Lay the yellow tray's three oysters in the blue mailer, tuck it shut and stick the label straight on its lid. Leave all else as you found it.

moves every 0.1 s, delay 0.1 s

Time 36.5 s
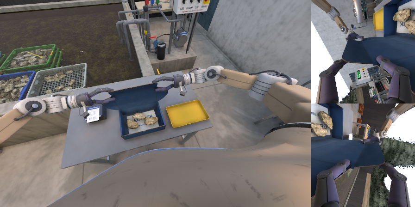C559 R495605344402516487487403478070t500459646i500545647e594566308 L438605329592516536478597513070t500542646i500456647e373569249

R503516493517503508500t500496500 L501516493518497502500t500503500
R503519495514504508500t500495500i500494499 L500519495516496500500i500504500
R502521497510505508500t500501500i500495500 L500520496513495498500t500504500i500505500
R502520499505505507500t500506499i500489500 L499520498508495497500i500506500
R502520501501505505500t500510499i500486500 L498520500503496496500t500497500i500505500
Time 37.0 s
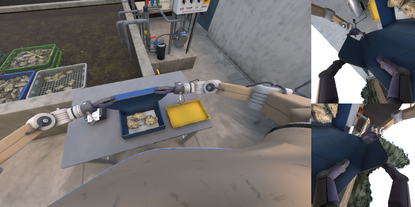C559 R496612342400505495498411454074t500457646i500548646e594574302 L439612327589505545476589539073t500543646i500454647e375576243

R501520502497504502500 L498520502498496496500t500492500i500510500
R501519503494503500500t500488501i500501500 L498518502495497497500t500490499i500513499
R502516503492502498500t500481501i500509500 L498515501492498498500t500498500i500507500
R503513502491503495500i500511500 L497512500491498500500t500510501i500497500
R504504500494503490500i500508500 L495506498490496506500t500517501i500491500
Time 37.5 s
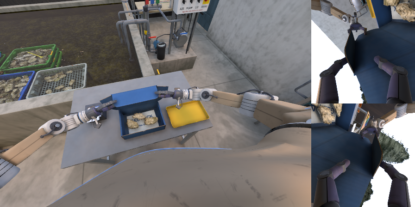C559 R497622343400502501498409459078t500454646i500549647e589580300 L438622327587501550479591535063t500536645i500456647e381581244

R506497499498504485500i500502500e524481502 L494499496490495512500t500514500i500494500
R508493498500504482500t500499500 L493493494491495516500i500498500
R509493497500505482500i500496500 L493492493491496517500
R509492498501504481500i500495500 L493492494492496517500i500502500
R508492499502504481500i500494500 L494492495492496517500i500504500
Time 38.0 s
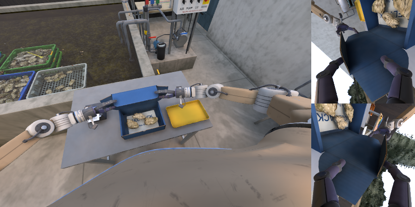C559 R500623344403523507476410465094t500447646i500558646e600572300 L435623326581523554461590519093t500553646i500444647e373576236

R507492500503503481500i500493500 L494492496493497518500
R507492499504503481500i500492501 L494491496494498518500i500505500
R506491500505502480500 L495491497495498519500i500505500e491481510
R505491500505501481500i500491501 L496491497496499519500i500505500
R504491501506500481500i500491501 L496491498496500520500i500505501
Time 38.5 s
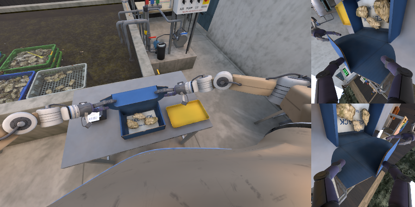C559 R504620344419556516443427462094t500447646i500557646e605562303 L431620324563556554432573504092t500553646i500445646e366567236

R504491501506500481500i500490501 L496491498496500520500i500505501
R504491501506500481500 L497491498496500520500i500505501
R504491500506500481500i500490501 L498491499496500519500i500506501
R503491500506499480500 L499490500495501519500
R501491501506498481500 L499490500495502519500
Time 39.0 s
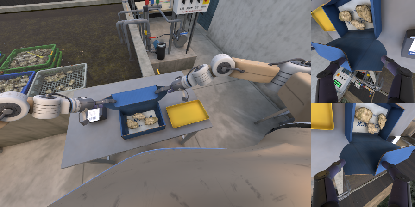C559 R506616345441577523423454456091t500446646i500554646e600554311 L428616324540577549411546500090t500553646i500447647e366560246

R500491501506497481500i500491500 L500490501496503519500i500504500
R500491501506495482500e465480521 L500491501497505519500e518478537
R499492503506491485500 L500492503498509516500i500502500e515476530
R498494504504488489500i500494501 L500494505498512512500i500501500e510476521
R496497505501485493500i500496501 L502496506497515506500e507480514
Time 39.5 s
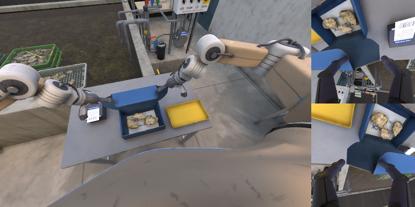C559 R507612346464589528417483446087t500446646i500550646e585545320 L427612325517589543402516506087t500553646i500450647e373550263

R496499506498483496500i500497501 L501498507496517502500i500500499e504488508
R496502506494483498500i500498501 L502501507494517498500i500499500e504494506
R495504505491484500500i500499500 L501502506492516495500i500498500
R496506502487488502500i500499500 L502504504490512491500i500497500
R497507500485492504500 L502506502488509489500
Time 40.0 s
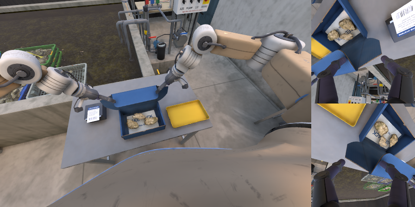C559 R505612349464592512435484426087t500446646i500550647e580543322 L428612328526592529407516532088t500553646i500449647e376544268

R498508499483494504500i500500501 L502507500487506488500i500499500e514495513
R498509498483496505500i500501500 L502507499487503487500e516494515
R498508497484500506500 L501506497489500487500
R499509494484503507500i500501500 L501507495490497486500
R500508493486507508500 L502507492492494486500
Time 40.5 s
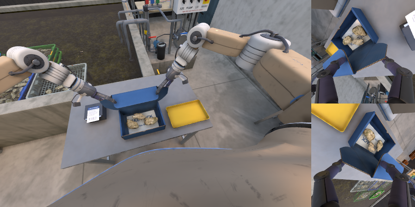C559 R504616348456588482445457429088t500446646i500551646e573543323 L429616328547588506416543534090t500553646i500447646e382543273

R501508491487510510500i500501501 L502507491493491485500
R501508490488511510500 L503506491494489485500
R500508490487511511500 L504506491494489485500
R499507490487510512500 L505507491495491484500
R499507490487509513500t500503500i500498500 L505507491495492483500
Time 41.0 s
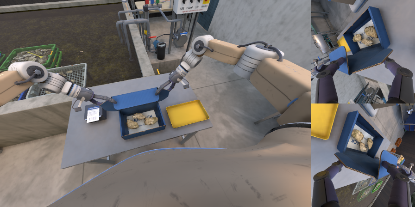C559 R504619344439573470445434450093t500446646i500555647e576551321 L431619325568573505427567516092t500554646i500446646e380550269

R498507491487507514500t500506500i500493500 L507506492495493482500
R496507491487506515500t500508501i500490501 L508506493496495481500i500503501
R495506491489505516500i500490501 L509506494499496480500
R494505491491504517500 L510505494501497481500t500499500
R493504491494502519500t500503500 L511504494503498481500
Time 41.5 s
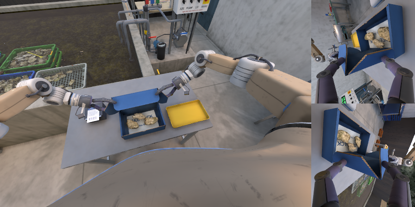C559 R503622341421550464459413472087t500451646i500554647e575559319 L434622323587549509450587505092t500554646i500446647e382559267

R492504492497501519500 L511503496506499482500t500495500i500507500
R493503493498501517500t500501500 L510502497507500484500t500494501i500509500
R495502493499501513500t500499500i500497500 L509501497506500488500t500493501i500510500
R496500494500500508500t500498500i500499500 L507499497503500493500i500507500
Rt500497500i500501500 Lt500496500i500505500
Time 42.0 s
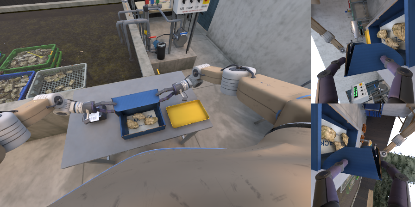C559 R500623338410523463484404479082t500453646i500552647e567566316 L437623322597523513476596511086t500552646i500449647e390566269

Rt500499500i500498500 Lt500497500i500503500
R499499497i500498500 Lt500499500i500502500
Ri500498500 Li500501500
hold
Rt500499500i500498500 Lt500499500i500501500
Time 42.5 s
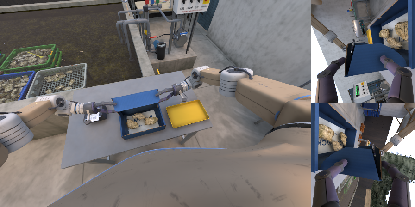C559 R499623338409521463487403478084t500452646i500553647e567567316 L438623322597520514478597512086t500551646i500448646e390567269

Ri500498500 Lt500501500
hold
Li500501501
hold
hold
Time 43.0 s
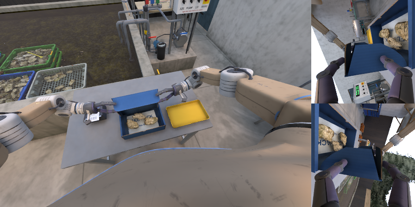C559 R499623338409520463487403478086t500452646i500554646e566567316 L438623322597520514478597512088t500552646i500447646e390567269

hold
R500502493504499503500t500499500i500497500 L505501494505502500500i500502500
R500505489508498505500t500496500i500499500 L506505490510503500500t500502500i500501500
R501508485512497506500t500494500i500500501 L507508486514504502500t500503500i500499500
R502510483516496505500t500493500i500499501 L507510484516504504500t500504500
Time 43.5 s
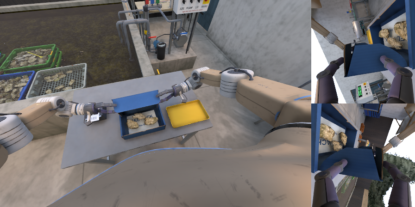C559 R500625336409520463490404473088t500451646i500556646e568568315 L438624320597519513479596519090t500552646i500445646e390568268

R503512481518496504500 L508511482517504505500t500504500
R503512481519496503500t500496500i500496501 L507512482518504506500
R503512482519496503500i500495501 L507512483518505507500t500502500i500503500
R503513484519496503500i500494501 L506512484517505508500i500504500
R503514485519496502500t500501501i500496501 L505513486517504508500
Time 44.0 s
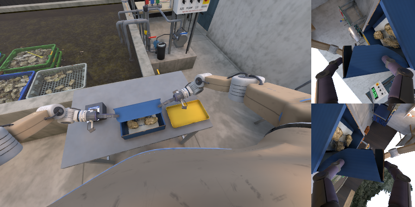C559 R501631329411525463498416446098t500444646i500558646e578571312 L441631312596525513472584547097t500556646i500443646e383571260

R502514487520496501500t500506501i500492501 L505514488517504508500i500504501
R502515488520496501500t500511500i500486501 L505515489517504509500i500504501
R502515489519496501500t500511500 L504514490517504509500
R502512490516497501500 L503512491514503508500t500499501
R501509492512498501500i500490501 L503508493511502505500
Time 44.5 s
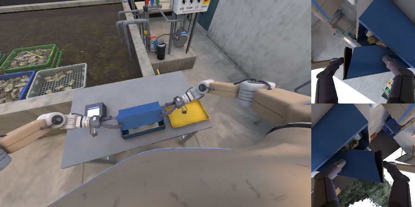C559 R503639323413536467505438421089t500449646i500555647e586573307 L442639307592535515465561571095t500557646i500446647e378573252

R501504496507499500500t500502500i500494500 L503503496506501503500t500497501i500499500
R500501498503499500500t500499500i500496500 L502500498
Ri500498500 Lt500496500
Rt500498500i500499500 Lt500496500
Rt500497500i500499500 Lt500496500
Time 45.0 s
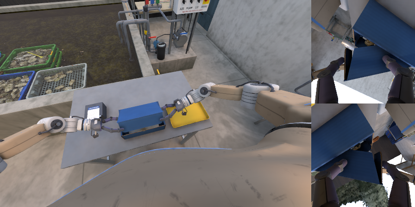C559 R503642321413539469506448415086t500451646i500554647e588574306 L443642305590539517463552577096t500558646i500446647e377574249

Ri500499500 Lt500496500
Lt500496500
Rt500498500i500498501 Lt500496500
Ri500498501 Lt500496500i500501500
R500499499501501500500t500498500 L501498499500500500500t500498500i500499500
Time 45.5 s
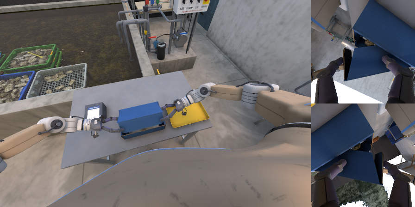C559 R503642321413539469506448415091t500449646i500557646e588574306 L443642305590539517463552577096t500556646i500444647e377574249

R501497500503503497500t500497500i500498500 L500497499501498504500t500499501
R503495501506504494500t500495500i500499500 L498495499503496508500
R503494501510505492500t500495500i500499500 L496493499505495512500
R503493501513505492500t500496500 L496492500507496514500t500501500
R502491502515503493500 L498491501509498513500
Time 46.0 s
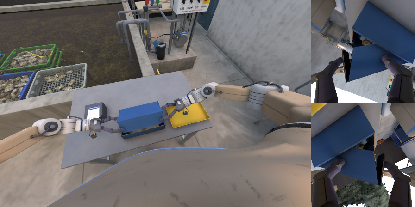C559 R504641322415548478498455411098t500444646i500559646e595572303 L442641305585548523454545577097t500556647i500442646e372572244

R501490502516500494500i500497501 L499490501511500513500i500502500
R499490501517499494500i500496501 L499490501512501513500
R499490501517498495500 L500490501512502513500t500501500
R498491500516496496500i500495501 L501491501512504512500i500503501
R497492500515493497500i500494501 L502493502511507510500
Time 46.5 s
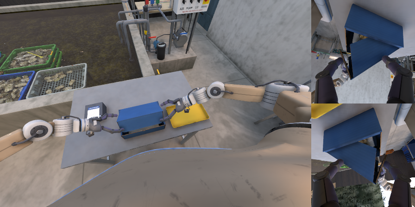C559 R504637324421561494494482402101t500442646i500560646e602568301 L441637307572561534446518582099t500557646i500441646e367568239

R495495501512490498500 L504495503509510507500i500504501
R494499501508487499500i500494501 L506498503506513504500
R493503500502486499500 L506503503501514502500
R494507499499487499500 L506507503498513501500i500503500
R495511498501491498500t500501500i500495501 L505510500500509502500
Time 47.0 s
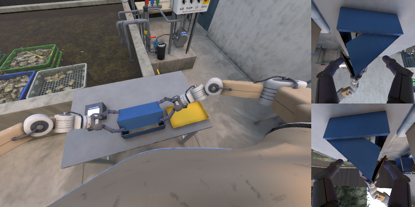C559 R502636324424564490512499401099t500442646i500557647e599567305 L443636308571564529462501592097t500557646i500443647e368566244

R498512496505495499500 L504511498504505503500
R500511495507498499500 L502511496506502504500i500502500
R501508496506499499500 L501508496505501504500i500501500
R500504498504500499500 L500504498503500502500
hold
